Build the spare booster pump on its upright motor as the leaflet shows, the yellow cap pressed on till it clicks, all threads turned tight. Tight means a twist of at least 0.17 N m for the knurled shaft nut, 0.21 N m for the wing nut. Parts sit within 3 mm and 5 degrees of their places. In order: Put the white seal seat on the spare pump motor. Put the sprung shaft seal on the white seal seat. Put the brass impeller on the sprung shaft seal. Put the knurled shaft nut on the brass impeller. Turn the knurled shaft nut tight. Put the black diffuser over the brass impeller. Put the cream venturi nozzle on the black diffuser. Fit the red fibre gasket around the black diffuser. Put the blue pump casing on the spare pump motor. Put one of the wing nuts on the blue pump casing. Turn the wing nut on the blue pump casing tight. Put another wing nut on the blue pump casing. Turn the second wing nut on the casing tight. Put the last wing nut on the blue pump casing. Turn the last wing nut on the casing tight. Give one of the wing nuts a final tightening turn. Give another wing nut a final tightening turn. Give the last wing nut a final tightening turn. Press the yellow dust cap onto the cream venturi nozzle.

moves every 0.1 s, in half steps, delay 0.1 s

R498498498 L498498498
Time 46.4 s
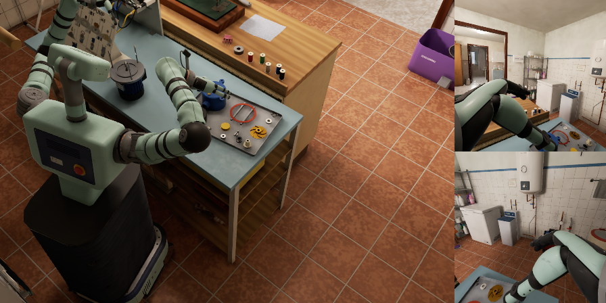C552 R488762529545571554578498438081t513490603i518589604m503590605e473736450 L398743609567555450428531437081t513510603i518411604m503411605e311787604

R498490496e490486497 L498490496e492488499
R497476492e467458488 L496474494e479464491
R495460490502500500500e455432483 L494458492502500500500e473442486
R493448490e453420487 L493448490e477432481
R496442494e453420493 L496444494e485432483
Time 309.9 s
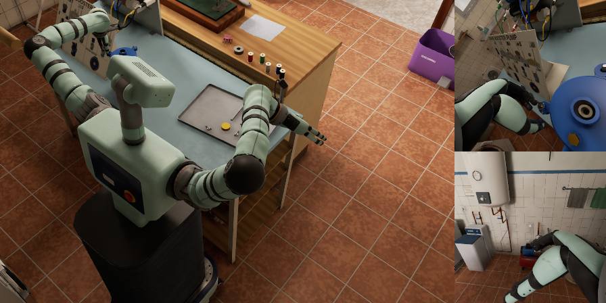C552 R558737460558571541559498419081t513490603i518589604m503590605e506696390 L366795623505598482532481407025t512480605i520442605m506442605e333733545

L510494505502616498500
L508494501502616498500
L508494497502616498500
L506494494500616500500
L503496490500618500500
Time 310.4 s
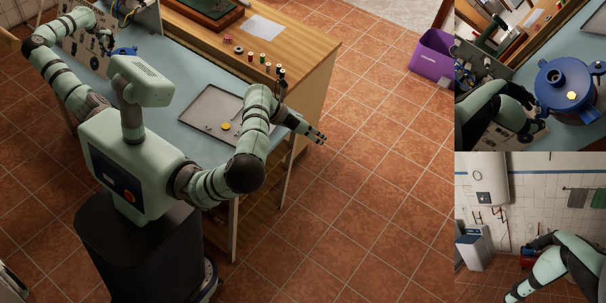C552 R558737461558571540559498419081t513490603i518589604m503590605e506696390 L367795624487598487431482430025t512480605i520441605m506442605e334736548

L501494490500602500500
L500486496500518500500
L500478500500428500500
L498478498500392500500
L496482496502384500500
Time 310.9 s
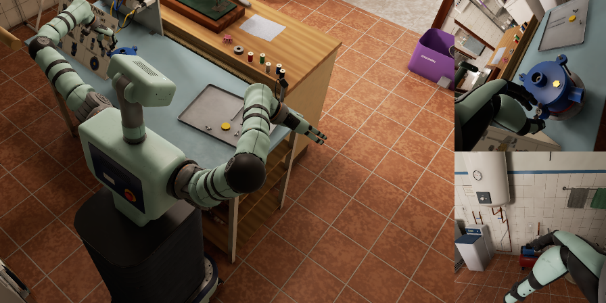C552 R558737461558571540559498419081t513490603i518589604m503590605e506696390 L367793624485598489420482442025t512480605i520442605m506442605e334735547

L496490498502382500500
L496496498500384500500
L496498496500384500500
L495496490502384502500
L497494486502384502500
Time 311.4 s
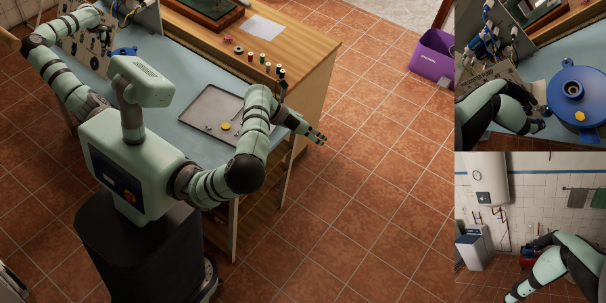C552 R558737461558571540559498419081t513490603i518589604m503590605e506696391 L366792623504598481517481403025t512480605i520442605m506442605e333732545

L499496484502382502500
L505500484500382502500e527544544
L511504485500392502500e535544548
L509510491500436504500e526530532
L502518496500486504500
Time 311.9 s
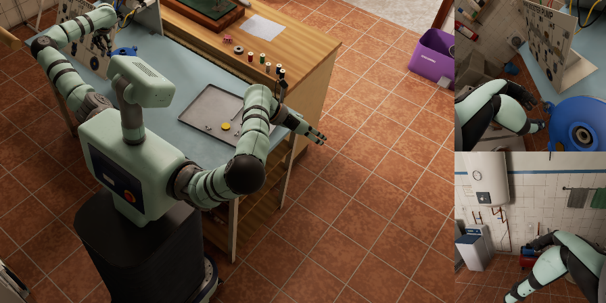C552 R558737461558571540559498419081t513490603i518589604m503590605e506697390 L368793620517598494592482466025t512480605i520442605m506442605e339742554

L496510502500546502500
L490500507500594500500
L491496509500614498500
L497494510500618500500
L505496512502618500500
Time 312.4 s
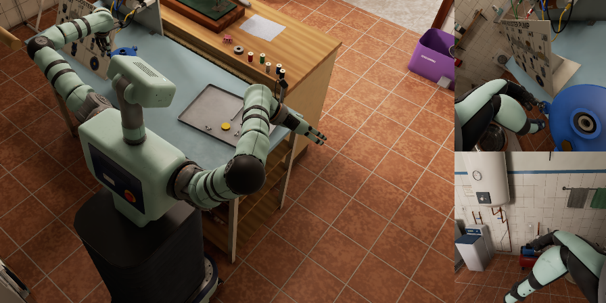C552 R558737460558571541559498419081t513490603i518589604m503590605e506697390 L366795622509598484552482417025t512480605i520442605m506442605e334735546

L509496509502616498500
L508494505500616498500
L508494501500616500500
L508496497502618500500
L506496494502618498500
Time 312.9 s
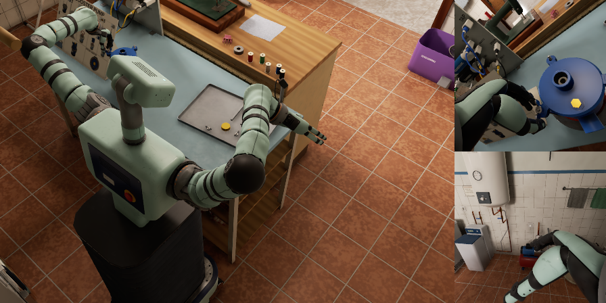C552 R558737461558571540559498419081t513490603i518589604m503590605e506697390 L367795624490598484448481417025t512480605i520442605m506442605e333735546

L503496490500616498500
L501494490500600500500
L500486496500518500500
L500478498500430500500
L498476498500392502500
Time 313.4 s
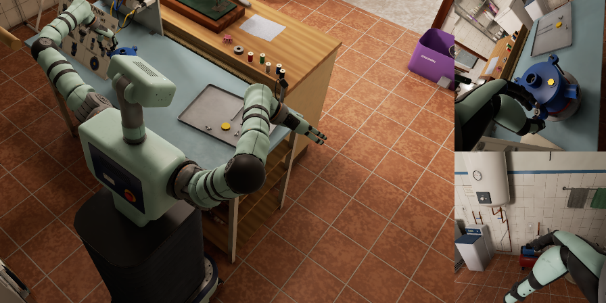C552 R558737461558571540559498419081t513490603i518589604m503590605e506697390 L367794624484598493410482460025t512480605i520442605m506442605e335738549

L496482498500384500500
L496490498502382500500
L496496498502382500500
L496498496502384500500
L493496490502384502500
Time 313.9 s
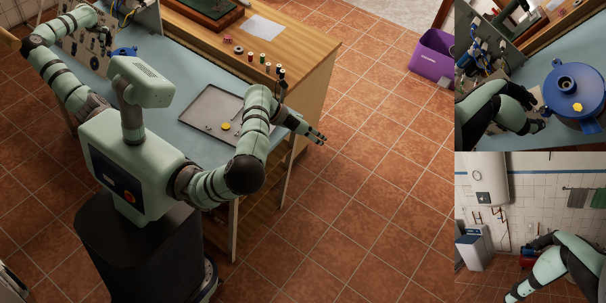C552 R558737460558571540559498419081t513490603i518589604m503590605e506697391 L367792624499598481496481402025t512480605i520442605m506442605e333731544

L497496486502384502500
L501496484502384502500
L505500484500384502500e527546546
L509504485500392502500e535542548
L509510491500434504500e526530532
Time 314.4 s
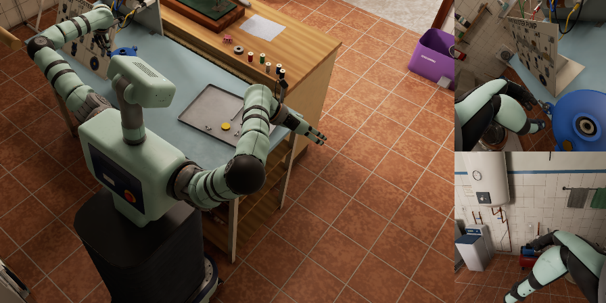C552 R558737461558571541559498419081t513490603i518589604m503590605e506697390 L367792621516598491586481452025t512480605i520442605m506442605e338741553

L504518496500486502500e507514510
L494512500500546500500
L488500505500592500500
L493494508500612500500
L499494512500618500500
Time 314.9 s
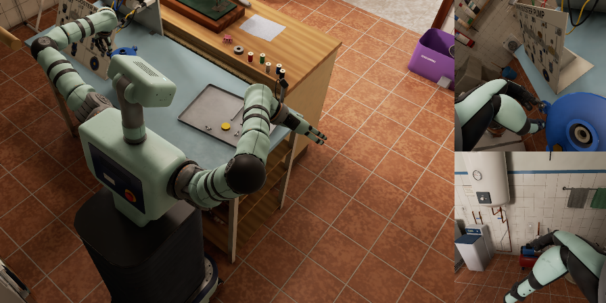C552 R558737461558571540559498419081t513490603i518589604m503590605e506697390 L366796621512598487570482431025t512480605i520442605m506442605e334737548

L503496512502620500500
L507496510502618498500
L508494505500616498500
L510494501502616498500
L508494497502618498500
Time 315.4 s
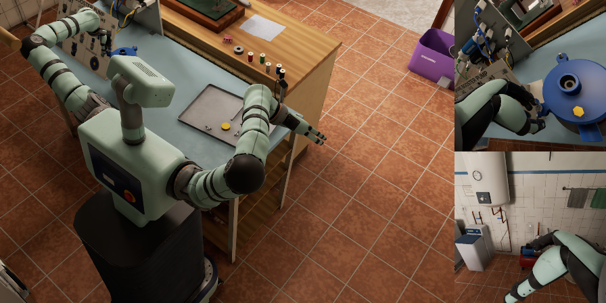C552 R558737461558571540559498419081t513490603i518589604m503590605e506697390 L367795624494598482467481407025t512480605i520442605m506442605e333733545

L506494494502618500500
L503496490500616500500
L501496490500608500500
L499496492500568500500
L500496494500524500500
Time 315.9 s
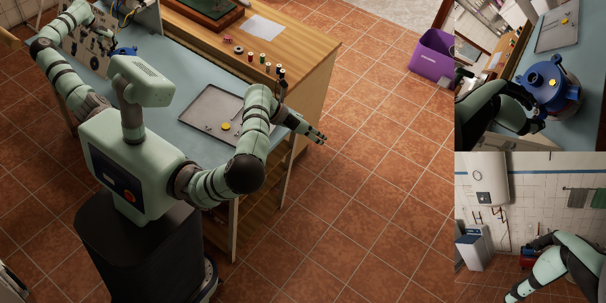C552 R558737461558571540559498419081t513490603i518589604m503590605e506697390 L367795624483599497403483482026t512480605i520441606m506442605e337743553

hold
Li500502500
hold
L500494498500484500500
L500484500500440500500i500503499
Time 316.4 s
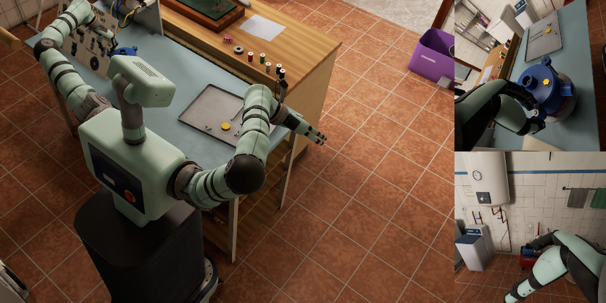C552 R558737461558571540559498419081t513490603i518589604m503590605e506697390 L367795624483599497403483484025t512480605i520441606m506442605e337743553

L500476500500400502500
L500478500500386500500i500500499
L498484500502384500500i500498500
L496492498502384500500
L496496498502384500500
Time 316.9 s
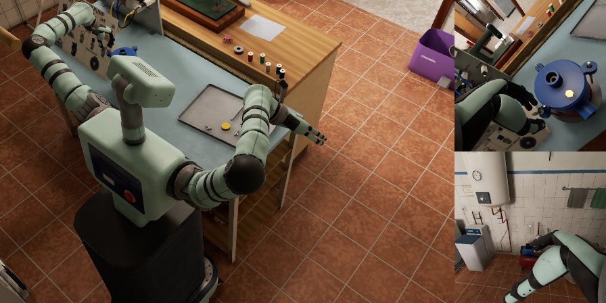C552 R558737460558571540559498419081t513490603i518589604m503590605e506696390 L367792624492598483458481411025t512480605i520443605m506442605e333732544

L496496494502384500500
L495494488502384500500
L497494484502384502500
L501496484500384502500
L507500486500382502500e527556548
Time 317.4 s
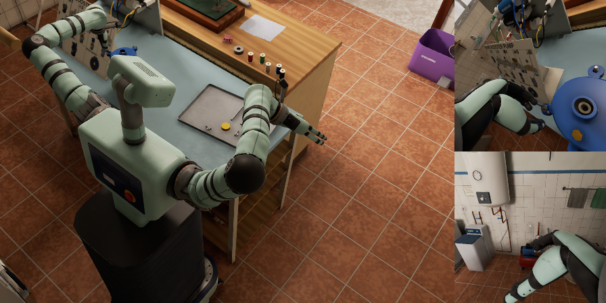C552 R558737461558571540559498419081t513490603i518589604m503590605e506697390 L366792622512598486561482423025t512480605i520442605m506442605e335737549

L511506487500398502500e533542544
L509514491500444504500e524526529
L502516498500498504500
L494508502500558500500
L490500507500600498500
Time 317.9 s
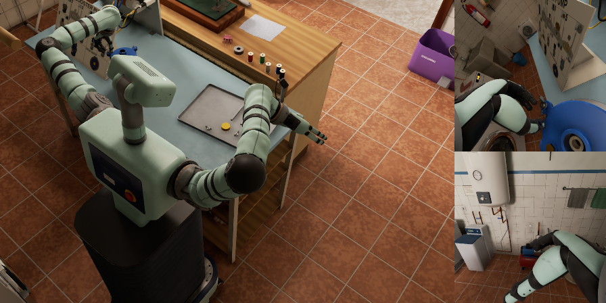C552 R558737461558571540559498419081t513490603i518589604m503590605e506697390 L368795621516598493590482460025t512480605i520442605m506442605e337741552

L493494508500616500500
L499494510500618500500
L505496512502618498500
L507494510502618498500
L508494503502616498500i501501501
